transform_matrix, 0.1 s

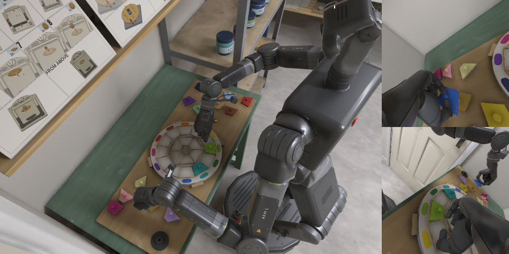R 330 160 70, 0 0 -100, -43 90 0, 15, tips 17 26 106, 17 68 108, 6 44 74, -10 40 66, -21 39 60. L 301 536 79, 0 1 -100, -89 -46 -1, 2, tips 18 -34 106, 18 -57 108, 7 -44 64, -9 -41 58, -21 -40 52. Base. Camera -90 641 1051, 43 -39 -82, -73 -68 -6
right matrix: -0.901 -0.433 0.002 0.330 -0.433 0.901 -0.003 0.160 -0.001 -0.003 -1.000 0.070; gripper: 0.015; thumb: 0.017 0.026 0.106; index: 0.017 0.068 0.108; middle: 0.006 0.044 0.074; ring: -0.010 0.040 0.066; little: -0.021 0.039 0.060
left matrix: 0.464 -0.886 0.003 0.301 -0.886 -0.464 0.012 0.536 -0.009 -0.008 -1.000 0.079; gripper: 0.002; thumb: 0.018 -0.034 0.106; index: 0.018 -0.057 0.108; middle: 0.007 -0.044 0.064; ring: -0.009 -0.041 0.058; little: -0.021 -0.040 0.052
base: 0.000 0.000 0.000

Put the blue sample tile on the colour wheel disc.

right matrix: -0.992 -0.125 0.003 0.372 -0.125 0.992 0.005 0.122 -0.003 0.005 -1.000 0.070; middle: 0.006 0.044 0.073
left matrix: 0.312 -0.950 -0.005 0.300 -0.950 -0.312 0.003 0.462 -0.004 0.004 -1.000 0.078; gripper: 0.000; thumb: 0.018 -0.039 0.103; index: 0.019 -0.051 0.104; middle: 0.007 -0.045 0.062; ring: -0.010 -0.042 0.057
